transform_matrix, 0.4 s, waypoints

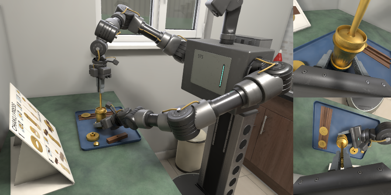R 548 -289 206, 1 0 -100, -32 95 0, 10. L 550 -290 24, 32 -83 -46, -93 -36 0, 63. Camera 867 647 577, -49 -78 -38, -86 51 5
right matrix: -0.949 -0.315 0.006 0.548 -0.315 0.949 -0.001 -0.289 -0.005 -0.003 -1.000 0.206; gripper: 0.010
left matrix: 0.166 -0.932 0.323 0.550 -0.433 -0.363 -0.825 -0.290 0.886 -0.003 -0.464 0.024; gripper: 0.063

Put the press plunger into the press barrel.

right matrix: -0.949 -0.315 0.005 0.548 -0.315 0.949 0.000 -0.289 -0.004 -0.002 -1.000 0.143; gripper: 0.006
left matrix: 0.164 -0.932 0.324 0.550 -0.432 -0.363 -0.826 -0.290 0.887 -0.004 -0.462 0.024; gripper: 0.053
